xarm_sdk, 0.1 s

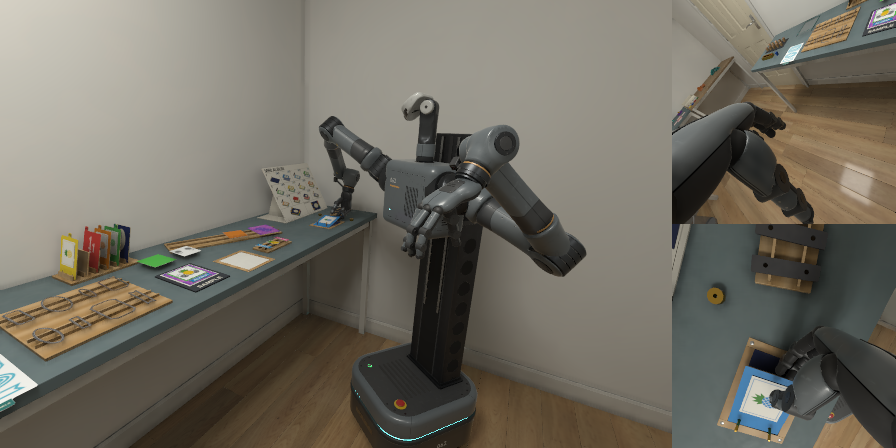R 139 -570 840, 78 27 -56, -52 -21 -83, 21, tips 17 29 123, 25 66 125, 6 66 124, -13 40 67. L 387 468 1045, 0 0 -100, -100 0 0, 96, tips 17 13 122, 29 -106 123, 6 -107 125, -18 -107 121. Base. Camera 830 963 1257, -40 -88 -27, -91 41 3
right.set_servo_cartesian([139.3, -569.6, 839.5, -124.3, -1.5, -70.0])
right.set_gripper_position(183)
right.move_thumb(17.0, 28.6, 123.0)
right.move_index(25.2, 65.8, 124.7)
right.move_middle(5.6, 65.6, 124.3)
right.move_ring(-13.1, 40.1, 66.7)
left.set_servo_cartesian([386.5, 468.0, 1045.4, 180.0, 0.0, -90.0])
left.set_gripper_position(850)
left.move_thumb(16.9, 12.7, 121.9)
left.move_index(29.1, -106.0, 123.5)
left.move_middle(5.6, -106.9, 124.6)
left.move_ring(-18.0, -107.0, 121.0)
base.move(0.0, 0.0, 0.0)

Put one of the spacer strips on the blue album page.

right.set_servo_cartesian([129.9, -578.9, 837.1, -131.1, -0.5, -67.9])
right.set_gripper_position(184)
right.move_thumb(17.0, 28.4, 123.0)
right.move_index(25.5, 66.2, 124.7)
right.move_middle(5.6, 64.9, 124.2)
right.move_ring(-13.4, 40.8, 65.9)
left.set_servo_cartesian([386.2, 468.0, 1045.6, 180.0, 0.0, -90.0])
